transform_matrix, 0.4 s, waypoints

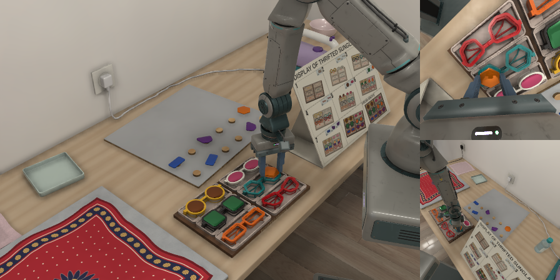R 414 -70 826, -1 0 -100, 84 54 0, 43. Base. Camera 284 1004 1719, 22 -78 -59, -97 -26 -2
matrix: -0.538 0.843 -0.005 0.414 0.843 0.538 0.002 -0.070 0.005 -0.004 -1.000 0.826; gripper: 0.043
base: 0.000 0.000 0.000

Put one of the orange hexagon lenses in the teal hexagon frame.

matrix: -0.539 0.842 -0.006 0.413 0.842 0.539 0.001 -0.070 0.004 -0.005 -1.000 0.823; gripper: 0.058
